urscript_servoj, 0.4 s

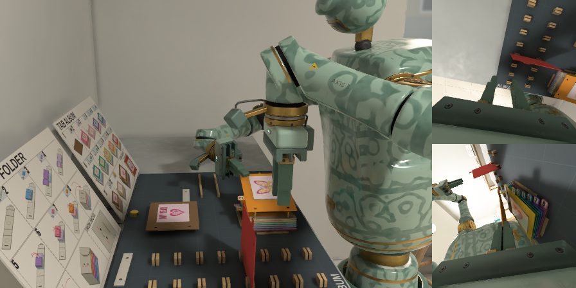R joints 54 49 -62 105 158 -80 31, 373 -80 881, -44 87 -23, 0 -26 -97, 1. L joints 106 81 -74 130 151 -131 99, 369 346 999, 0 -1 -100, 0 -100 1, 30. Torso joints 240. Base. Camera 521 1000 1266, -6 -96 -26, -100 7 0
servoj([0.9478, 0.8590, -1.0869, 1.8303, 2.7632, -1.3938, 0.5492]) # right
rq_move(253) # right
servoj([1.8492, 1.4163, -1.2961, 2.2769, 2.6328, -2.2792, 1.7220]) # left
rq_move(186) # left
set_torso([0.240])
set_base([0.000, 0.000, 0.0000])

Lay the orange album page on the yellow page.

servoj([0.9293, 0.8460, -1.0920, 1.8063, 2.7517, -1.3974, 0.5272]) # right
rq_move(255) # right
set_base([0.000, 0.000, -0.0004])
